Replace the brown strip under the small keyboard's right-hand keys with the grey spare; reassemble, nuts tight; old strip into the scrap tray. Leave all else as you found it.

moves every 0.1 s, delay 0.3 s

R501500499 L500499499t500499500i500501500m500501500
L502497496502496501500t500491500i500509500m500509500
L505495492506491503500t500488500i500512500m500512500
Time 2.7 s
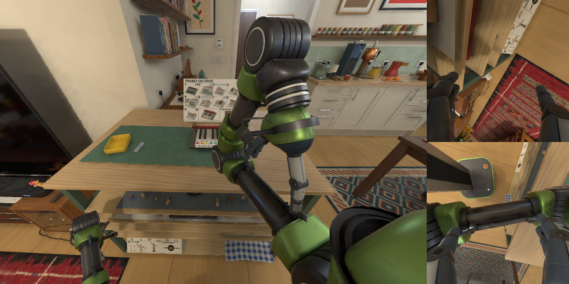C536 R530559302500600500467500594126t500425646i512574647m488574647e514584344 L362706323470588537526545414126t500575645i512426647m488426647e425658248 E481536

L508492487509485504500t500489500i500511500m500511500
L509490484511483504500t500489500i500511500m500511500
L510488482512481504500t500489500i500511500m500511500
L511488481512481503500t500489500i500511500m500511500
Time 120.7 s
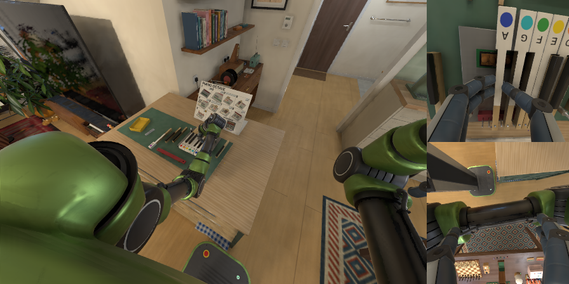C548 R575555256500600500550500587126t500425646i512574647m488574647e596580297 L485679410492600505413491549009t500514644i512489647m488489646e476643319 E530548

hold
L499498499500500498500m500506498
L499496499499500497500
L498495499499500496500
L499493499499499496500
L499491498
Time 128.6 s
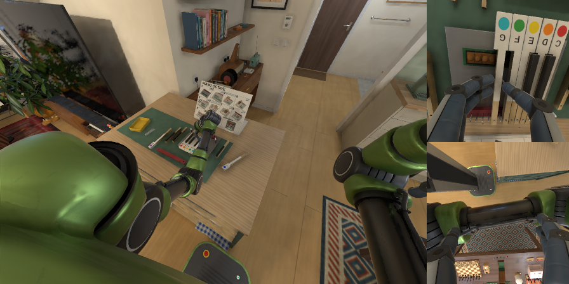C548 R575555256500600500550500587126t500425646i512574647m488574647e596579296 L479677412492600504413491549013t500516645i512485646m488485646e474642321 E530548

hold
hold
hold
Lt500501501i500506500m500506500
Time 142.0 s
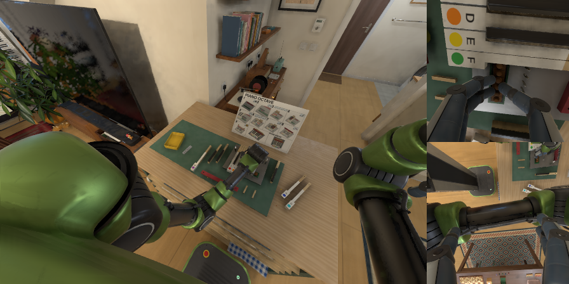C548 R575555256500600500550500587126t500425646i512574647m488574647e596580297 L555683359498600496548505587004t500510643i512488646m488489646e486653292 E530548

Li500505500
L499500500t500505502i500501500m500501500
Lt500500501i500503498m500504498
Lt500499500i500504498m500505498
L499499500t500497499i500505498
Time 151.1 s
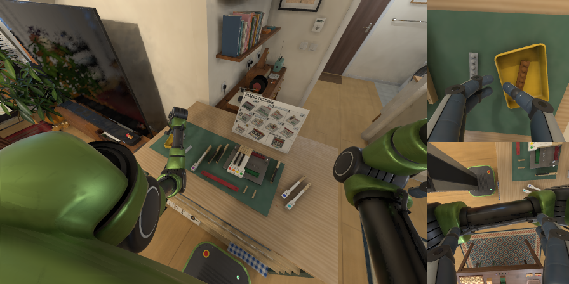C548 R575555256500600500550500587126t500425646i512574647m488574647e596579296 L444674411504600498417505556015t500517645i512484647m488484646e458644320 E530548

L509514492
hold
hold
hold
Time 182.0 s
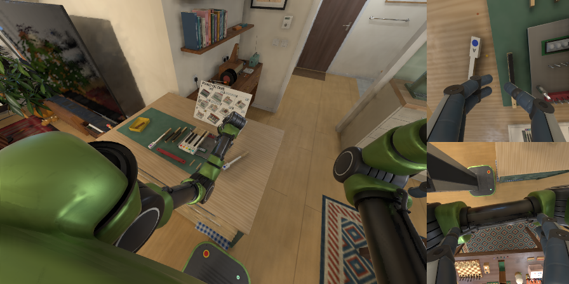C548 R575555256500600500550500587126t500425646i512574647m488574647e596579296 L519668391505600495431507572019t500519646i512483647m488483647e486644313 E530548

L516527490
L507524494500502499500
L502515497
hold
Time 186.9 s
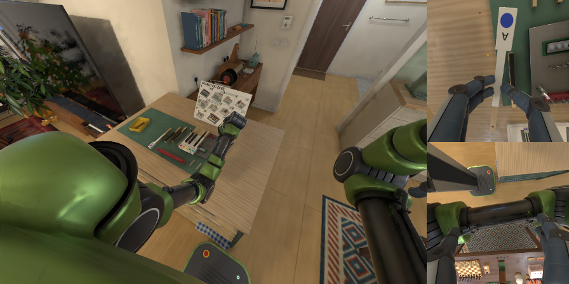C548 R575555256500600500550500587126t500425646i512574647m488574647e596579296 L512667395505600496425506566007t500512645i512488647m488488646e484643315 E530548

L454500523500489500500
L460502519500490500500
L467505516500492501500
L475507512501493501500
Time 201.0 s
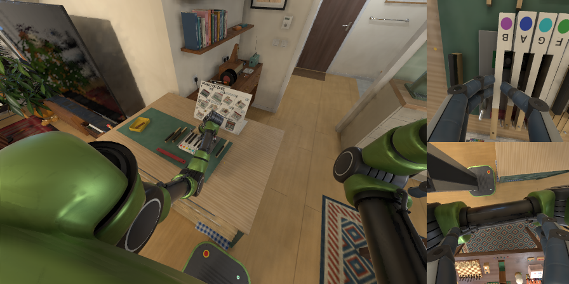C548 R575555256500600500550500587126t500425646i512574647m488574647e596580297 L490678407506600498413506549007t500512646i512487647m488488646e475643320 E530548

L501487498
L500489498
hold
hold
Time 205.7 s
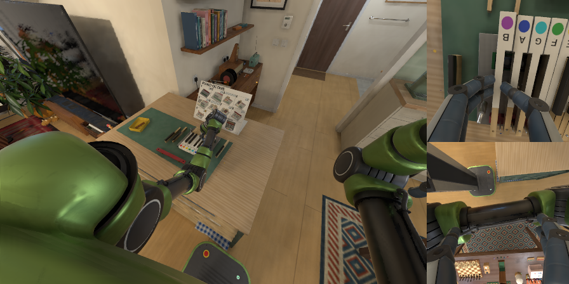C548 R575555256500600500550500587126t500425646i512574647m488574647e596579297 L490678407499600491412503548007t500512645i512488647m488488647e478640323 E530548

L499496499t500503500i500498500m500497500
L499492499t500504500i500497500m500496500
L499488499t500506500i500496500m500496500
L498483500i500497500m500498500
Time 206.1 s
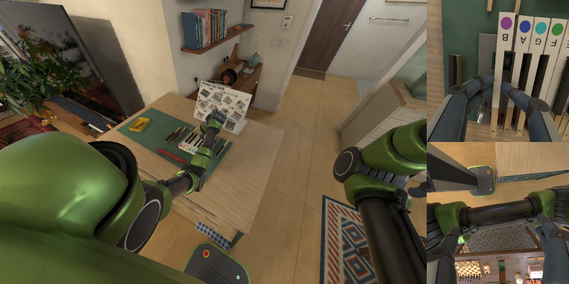C548 R575555256500600500550500587126t500425646i512574647m488574647e596579296 L490678407499600491412503548010t500513646i512486647m488486647e478640323 E530548

L495479501
L485479505501500499500t500501500
L473481510
L459488516501500499500
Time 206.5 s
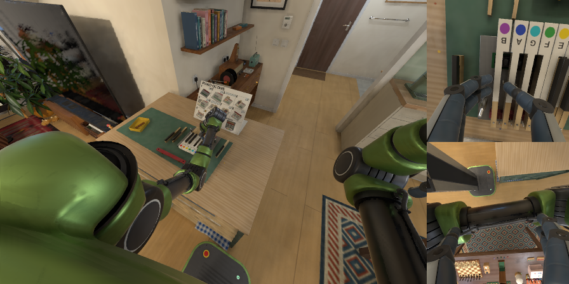C548 R575555256500600500550500587126t500425646i512574647m488574647e596579296 L489674407499600491412503548019t500518646i512482647m488482647e478639324 E530548

L449492520501500499500
L442496522502500498500
L440498523
L439499523502500498500
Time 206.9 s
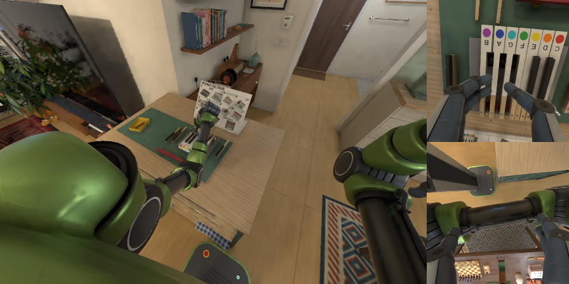C548 R575555256500600500550500587126t500425646i512574647m488574647e596579296 L477668412500600492412504548020t500519646i512482647m488482647e473637328 E530548

L440499523
L440499523502499499500
L440498523502499499500
L441500522503499499500
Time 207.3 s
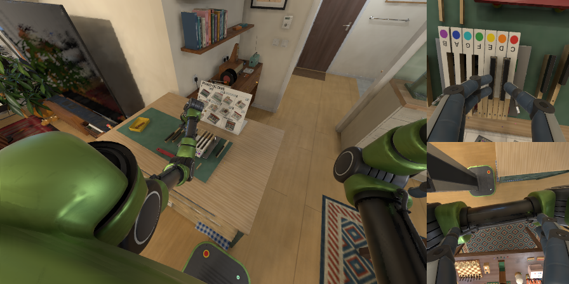C548 R575555256500600500550500587126t500425646i512574647m488574647e596579296 L459668420503600493413506548020t500519646i512482647m488482647e466635331 E530548

L444503521
L452508518502500499500
L461513514502500499500
L475517509
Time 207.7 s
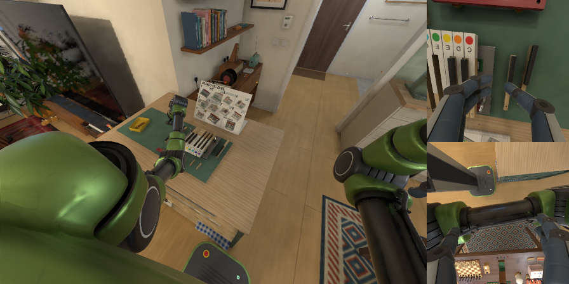C548 R575555256500600500550500587126t500425646i512574647m488574647e596579296 L435668429504600495412506547020t500519646i512482647m488483647e454628338 E530548

L485517505
L494512501
hold
hold
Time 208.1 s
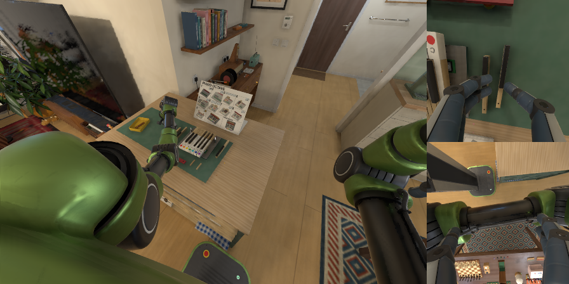C548 R575555256500600500550500587126t500425646i512574647m488574647e597579296 L425673433506600496412507548020t500519646i512482647m488483647e449624341 E530548

hold
hold
L500505500500501500500t500497499i500503499m500503499
L500511500500502500500t500494498i500506498m500505498
L500515500t500498499i500503499m500502499
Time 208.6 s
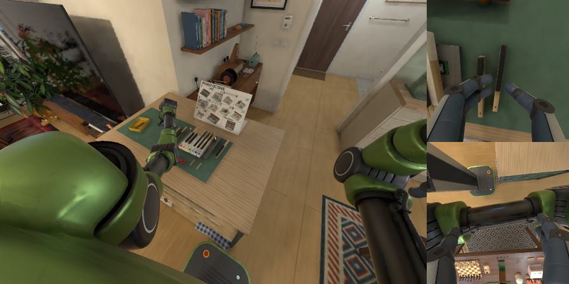C548 R575555256500600500550500587126t500425646i512574647m488574647e596579296 L424676434505600497412506548020t500519646i512482647m488483647e448624341 E530548

L500514499t500500501i500500501m500499500
L500512498501501500500t500502501i500498501m500498501
L500509498
hold
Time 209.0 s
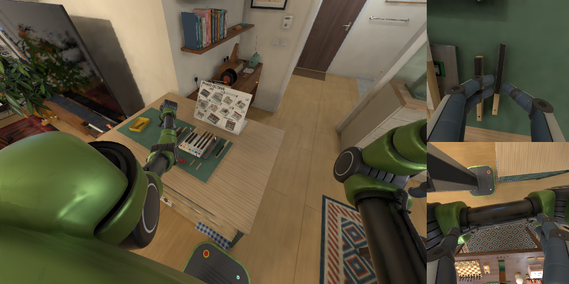C548 R575555256500600500550500587126t500425646i512574647m488574647e596579296 L424679434505600497413506549012t500515644i512486646m488486646e448624341 E530548

hold
hold
Lt500496500i500505500m500504500
Li500506500m500505500
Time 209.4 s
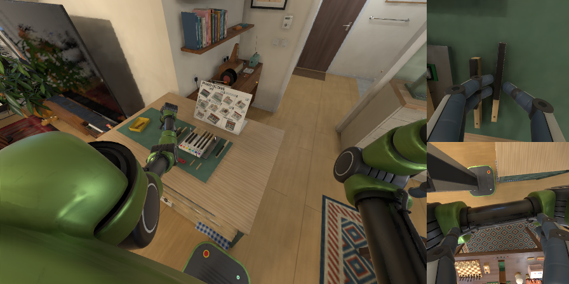C548 R575555256500600500550500587126t500425646i512574647m488574647e597579296 L423683434505600497413506550016t500517645i512484647m488484647e448624341 E530548

Lt500495500i500506500m500505500
Lt500495500i500506499m500505500
Lt500501500i500501499m500502500
Lt500496498i500505498m500504498
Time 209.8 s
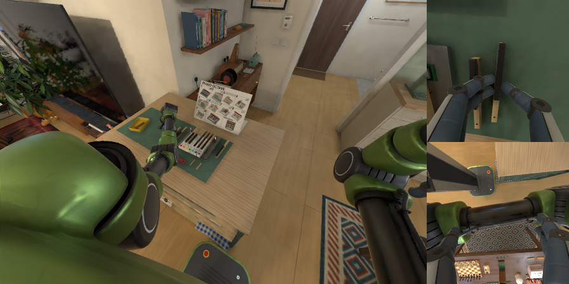C548 R575555256500600500550500587126t500425646i512574647m488574647e597579296 L423683434505600497413506550010t500514645i512488647m488487647e448624341 E530548

Lt500491495i500509496m500507496
Lt500486494i500511496m500509496
hold
L501497498t500488495
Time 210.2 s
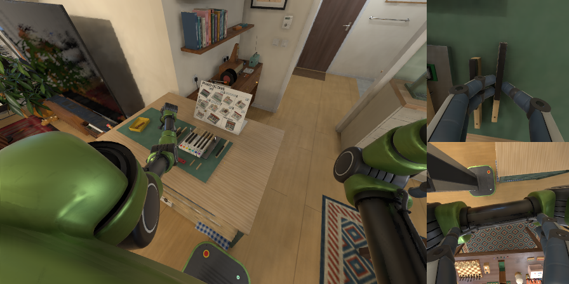C548 R575555256500600500550500587126t500425646i512574647m488574647e596579296 L423683434505600497413506550007t500513645i512489647m488489646e448624341 E530548

L501494498
L501492499
L500489499
L500485499
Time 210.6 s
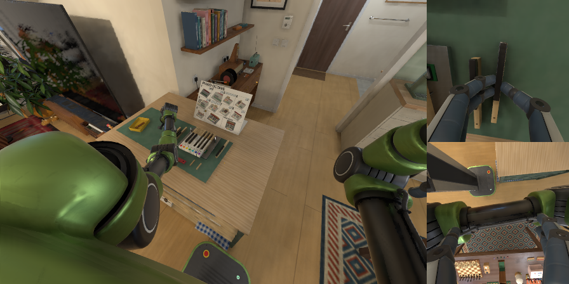C548 R575555256500600500550500587126t500425646i512574647m488574647e597579296 L424683434505600497413506550006t500512645i512489647m488489646e448624341 E530548

L500480498
L502473497
L507468496
L518467493
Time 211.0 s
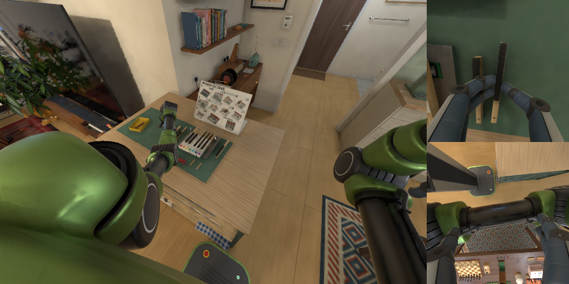C548 R575555256500600500550500587126t500425646i512574647m488574647e597579296 L424679434505600497413506550006t500512645i512489647m488489646e448624341 E530548

L531470489499499500500
L545479484
L556487481
L561494480499500501500
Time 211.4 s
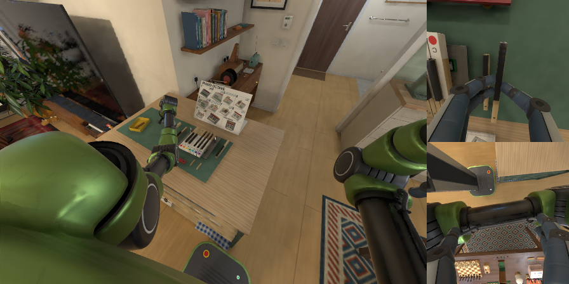C548 R575555256500600500550500587126t500425646i512574647m488574647e597579296 L427669433505600498413506550006t500512645i512489647m488489646e449625341 E530548

L563497479
L561498480498499501500
L559499480
L553500482
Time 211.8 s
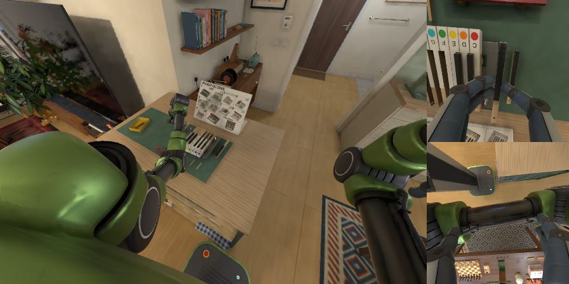C548 R575555256500600500550500587126t500425646i512574647m488574647e596579296 L446665427504600497413505549006t500512645i512489647m488489646e457630337 E530548

L547502483
L539504486
L531507489
L520509493
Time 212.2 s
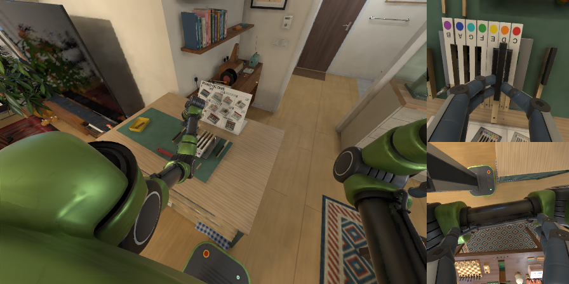C548 R575555256500600500550500587126t500425646i512574647m488574647e596579296 L468665420504600496413505548006t500512645i512489647m488489646e468634332 E530548

L511510496
L504507497
hold
hold
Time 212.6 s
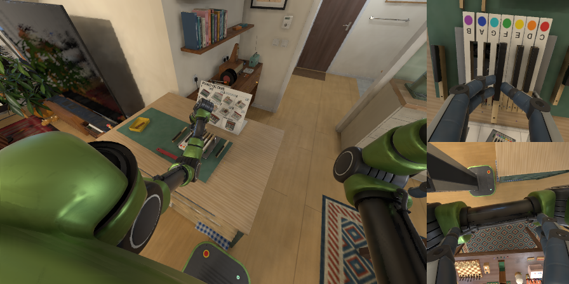C548 R575555256500600500550500587126t500425646i512574647m488574647e596579296 L476668418504600495412506548006t500512645i512489647m488489646e471635331 E530548

L500499499
hold
L500499499499499500500
L500500499499499499500
L499501499498498498500
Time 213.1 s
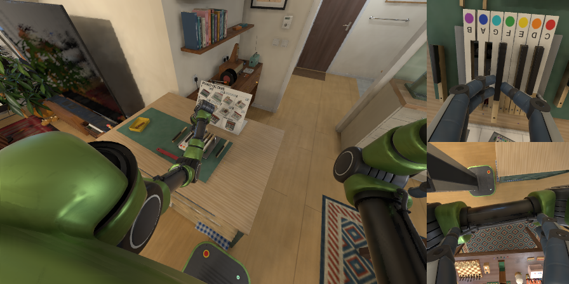C548 R575555256500600500550500587126t500425646i512574647m488574647e596579296 L477670418504600495413506548006t500512645i512489647m488489646e472635330 E530548

L499501499499498498500
L499501499
L500501498
hold
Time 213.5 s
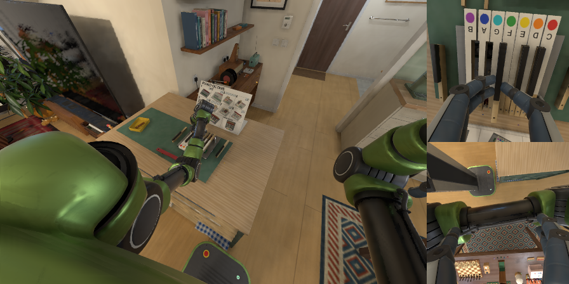C548 R575555256500600500550500587126t500425646i512574647m488574647e596579296 L476670418505600493412508547006t500512645i512489647m488489646e472635331 E530548

hold
hold
hold
L500500499500500499500
L500501499
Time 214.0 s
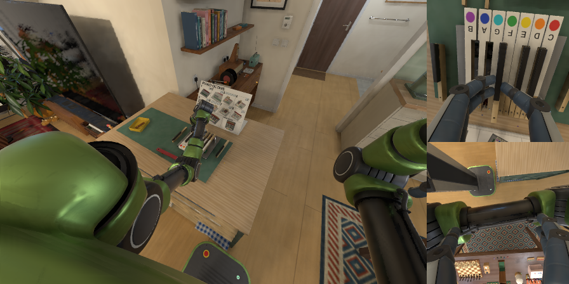C548 R575555256500600500550500587126t500425646i512574647m488574647e596579296 L476671418506600493411508546006t500512645i512489647m488489646e471635331 E530548

L500502499
L501504499
L501506499
L500507498
L500507498501500499500
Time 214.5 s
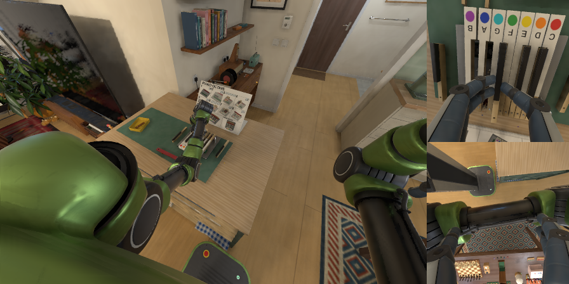C548 R575555256500600500550500587126t500425646i512574647m488574647e596579296 L476671418507600493412509546006t500512645i512489647m488489646e471635331 E530548

L499506498502500499500t500489496i500511495m500509496
L500505498502500499500
L500503498
hold
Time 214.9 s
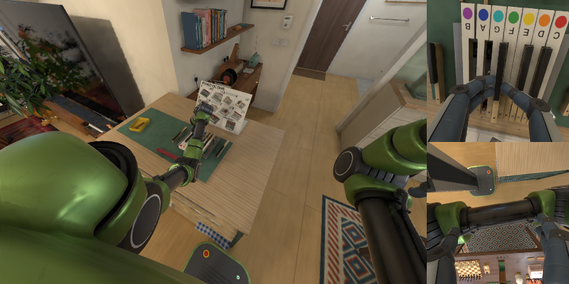C548 R575555256500600500550500587126t500425646i512574647m488574647e596579296 L477674418507600493412509546006t500512645i512489647m488489646e471635330 E530548

L500500499501500500500
hold
hold
hold
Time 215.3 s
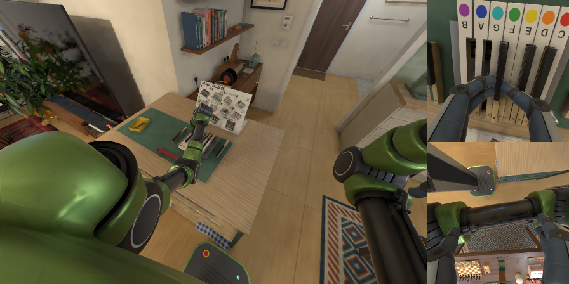C548 R575555256500600500550500587126t500425646i512574647m488574647e596579296 L477676418508600495412509546006t500513645i512490647m488489646e471636329 E530548

Lt500493497i500506497m500505498
Lt500499500i500501500m500501500
Lt500501500i500499500m500499500
Lt500503500i500498500m500498500
Lt500504500i500497500m500497500
Lt500504500i500496500m500496500
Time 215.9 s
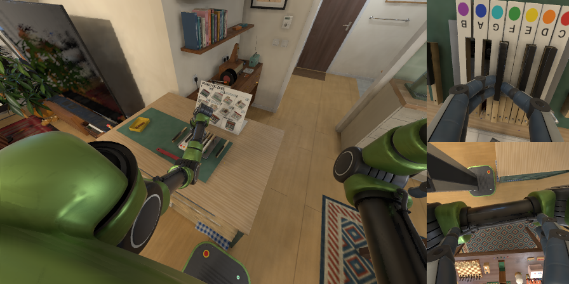C548 R575555256500600500550500587126t500425646i512574647m488574647e596579296 L477676418508600496412509546008t500513645i512489647m488488646e471637329 E530548

hold
hold
hold
hold
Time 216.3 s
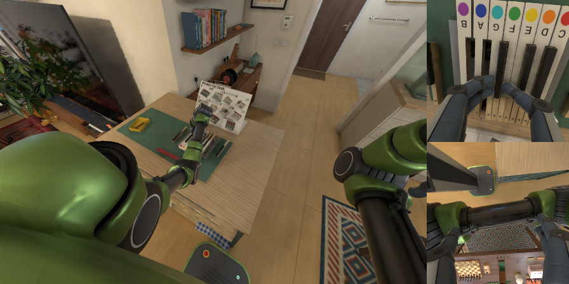C548 R575555256500600500550500587126t500425646i512574647m488574647e596579296 L477676418508600496412509546014t500517645i512486647m488486646e471637329 E530548

L500498498
L500497498
L500495498i500498500
L500491499
L498487500m500499500
L493483502
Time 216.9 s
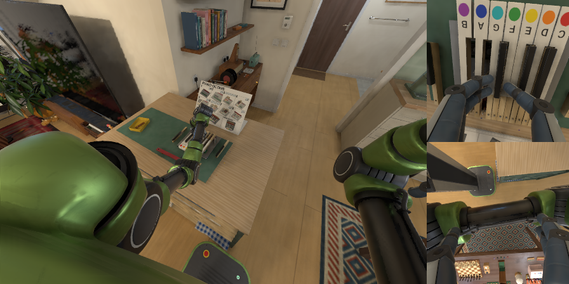C548 R575555256500600500550500587126t500425646i512574647m488574647e596579296 L477675418508600496412509546017t500518645i512484647m488484646e471637329 E530548

L484483506
L472485511500501500500
L460490516500501501500
L449493521
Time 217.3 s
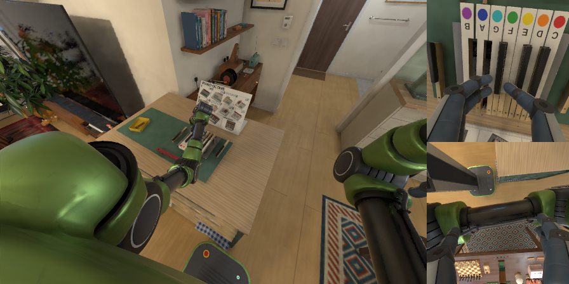C548 R575555256500600500550500587126t500425646i512574647m488574647e596579296 L476672418508600496412509546018t500518645i512482647m488483647e470636330 E530548

L442497524501500501500
L439499525502500501500
L442503523502501502500
L449509520
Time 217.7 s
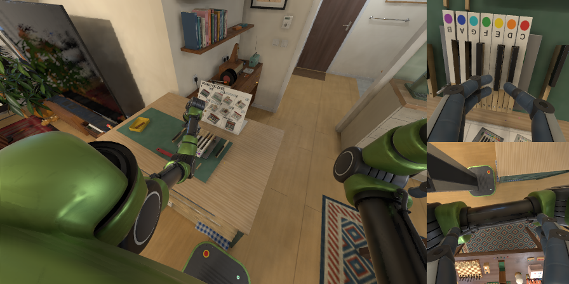C548 R575555256500600500550500587126t500425646i512574647m488574647e596579296 L464668423507600495412509547019t500518645i512482647m488483647e466633334 E530548

L461514516
L474518510
L486517505
L495511501
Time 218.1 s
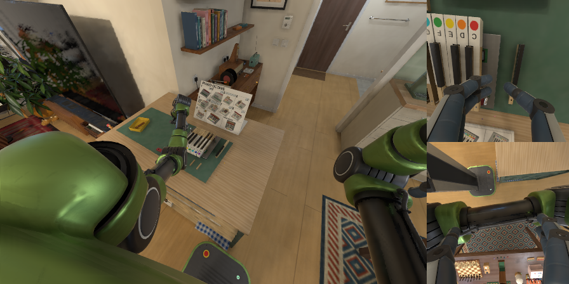C548 R575555256500600500550500587126t500425646i512574647m488574647e596579296 L444669432506600496412507548019t500518645i512482647m488483647e457626340 E530548

hold
hold
hold
L500505498t500499500i500502499m500501500
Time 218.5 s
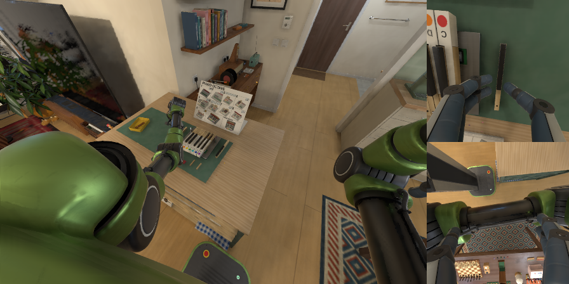C548 R575555256500600500550500587126t500425646i512574647m488574647e597579296 L436676435506600497412507548019t500518645i512482647m488483647e454624342 E530548

L499511498t500497499i500504499m500503499
L499516498500499500500t500501500i500501500m500501500
L499515499t500496499i500504499m500503499
L500512499t500500501i500499500m500500501
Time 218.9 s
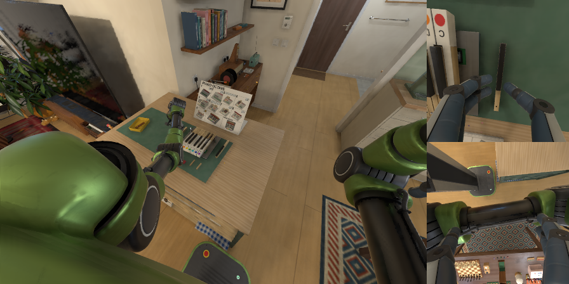C548 R575555256500600500550500587126t500425646i512574647m488574647e596579296 L436676435506600497412506548018t500518645i512482647m488483647e454624342 E530548

L500508498
L500504498
Lt500501500
hold
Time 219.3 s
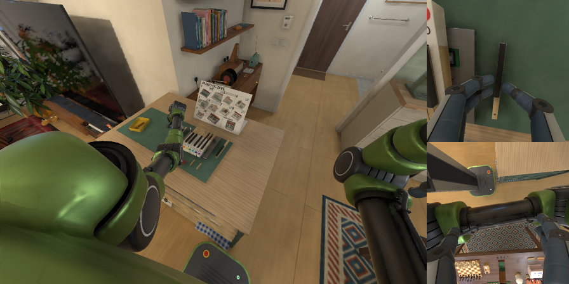C548 R575555256500600500550500587126t500425646i512574647m488574647e596579296 L436682435506600497412506547014t500516645i512485646m488485646e454624342 E530548

hold
Lt500495500i500504500m500506499
L501499498
Lt500495500i500504500m500506500
Lt500499500i500505500m500500501
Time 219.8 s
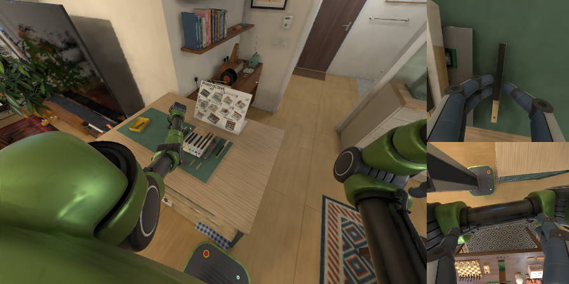C548 R575555256500600500550500587126t500425646i512574647m488574647e596579296 L436683435506600497412506547016t500517645i512484646m488484647e454624342 E530548

Lm500499500
Lt500498499i500501500m500502499
Lt500493497i500503498m500506497
Lt500488495i500506497m500510496
Lt500486494i500509496m500511496
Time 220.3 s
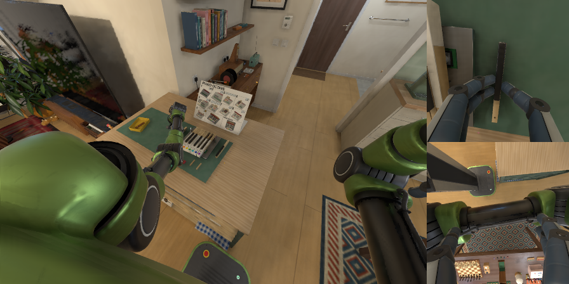C548 R575555256500600500550500587126t500425646i512574647m488574647e596579296 L436683435506600497412506547009t500514646i512488647m488488647e454624342 E530548

Li500510496m500511496
L500497499t500488495
L500495499
L500492499
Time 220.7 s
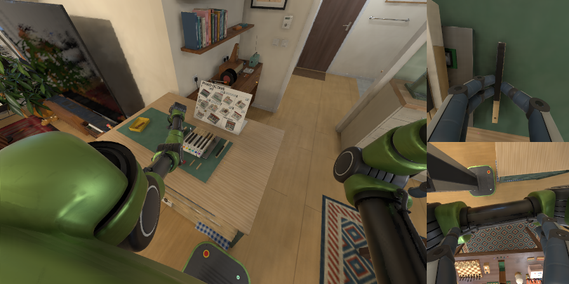C548 R575555256500600500550500587126t500425646i512574647m488574647e596579296 L436684435506600497412506547006t500512645i512488646m488489647e454624342 E530548

L500490498
L500487498
L501484498
L501478498
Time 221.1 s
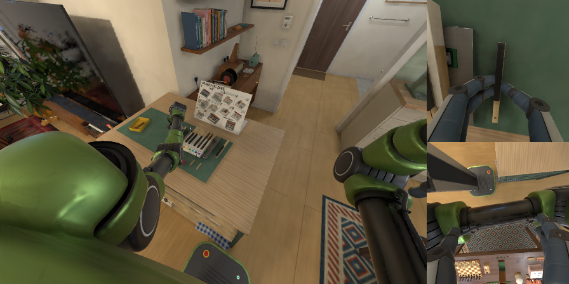C548 R575555256500600500550500587126t500425646i512574647m488574647e596579296 L436683435506600497412506547006t500512645i512488646m488489647e454624342 E530548

L503472497
L509469494
L520468490
L533473484
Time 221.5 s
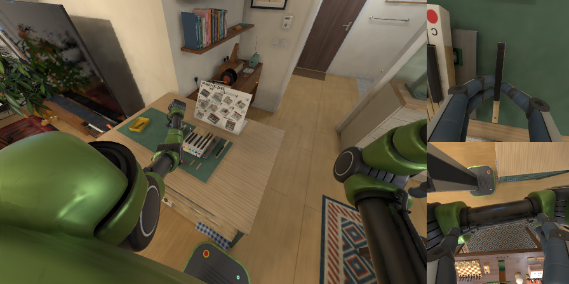C548 R575555256500600500550500587126t500425646i512574647m488574647e596579296 L436678435506600497412506547006t500512645i512488646m488489647e454624342 E530548

L545481479499501501500
L552490475
L556495473
L556498473498500500500
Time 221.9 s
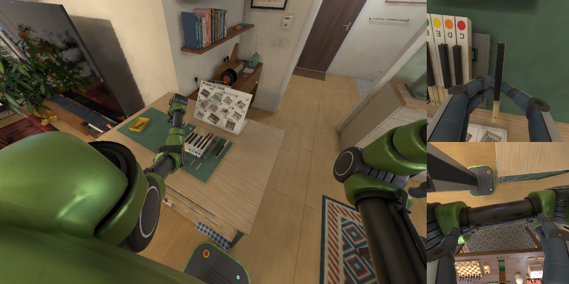C548 R575555256500600500550500587126t500425646i512574647m488574647e597579296 L442667433506600498412506547006t500512645i512488646m488489647e457626340 E530548

L554499474
L550500477
L544501479499500500500
L537503482
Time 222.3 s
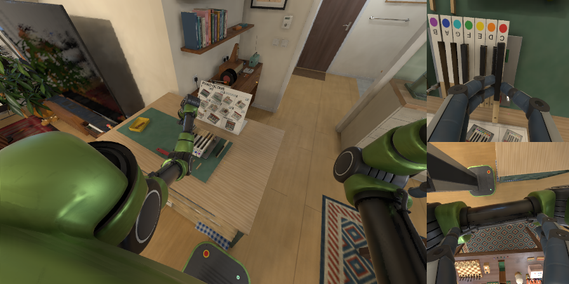C548 R575555256500600500550500587126t500425646i512574647m488574647e596579296 L462665423504600496412506547006t500512645i512488646m488489647e467633334 E530548

L531506485
L523508489
L514510493
L506509496
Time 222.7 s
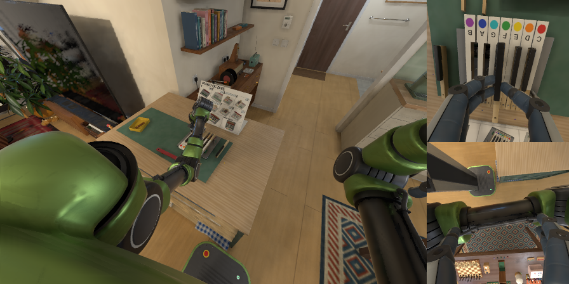C548 R575555256500600500550500587126t500425646i512574647m488574647e596579296 L478666417504600495412506547006t500512645i512488646m488489647e473635330 E530548

hold
hold
hold
hold
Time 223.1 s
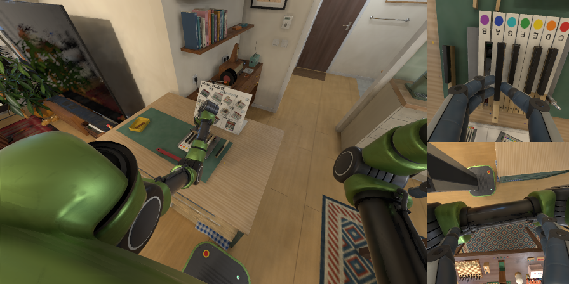C548 R575555256500600500550500587126t500425646i512574647m488574647e596579296 L483669415504600495412506547006t500512645i512488646m488489647e474636328 E530548

L499500498500502499500
L498501498500503498500
L498502498
L499501499
L499500499500500499500
